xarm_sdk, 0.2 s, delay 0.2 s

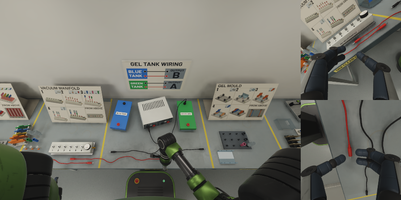R 256 -83 891, 12 0 -99, 99 -1 12, 21, tips 0 -20 129, 12 18 130, -12 19 130. L 144 565 929, 90 -18 -41, -39 -75 -54, 26, tips 0 22 145, 12 -21 146, -12 -21 146. Base. Head 0 57. Camera 100 2 1829, 54 0 -84, 0 -100 0
right.set_servo_cartesian([256.1, -82.8, 890.7, 173.0, -0.1, 89.7])
right.set_gripper_position(144)
right.move_thumb(0.0, -20.0, 129.5)
right.move_index(11.5, 18.2, 130.2)
right.move_middle(-11.5, 18.7, 130.3)
left.set_servo_cartesian([144.2, 564.8, 929.3, -127.0, -47.5, -72.0])
left.set_gripper_position(175)
left.move_thumb(0.0, 22.2, 145.4)
left.move_index(11.5, -20.7, 146.2)
left.move_middle(-11.5, -21.0, 146.1)
base.move(0.0, 0.0, 0.0)
head.move(0.0, 57.3)

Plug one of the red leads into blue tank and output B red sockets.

right.set_servo_cartesian([257.2, -81.8, 872.8, 177.8, 0.0, 90.3])
right.set_gripper_position(146)
right.move_thumb(0.0, -20.3, 128.8)
right.move_index(11.5, 18.9, 131.2)
right.move_middle(-11.5, 19.1, 131.3)
left.set_servo_cartesian([144.1, 564.8, 929.3, -127.0, -47.5, -72.1])
left.set_gripper_position(179)
left.move_thumb(0.0, 21.9, 145.1)
left.move_index(11.5, -21.0, 146.3)
left.move_middle(-11.5, -21.4, 146.2)
base.move(0.0, 0.2, 0.0)
head.move(0.1, 57.3)
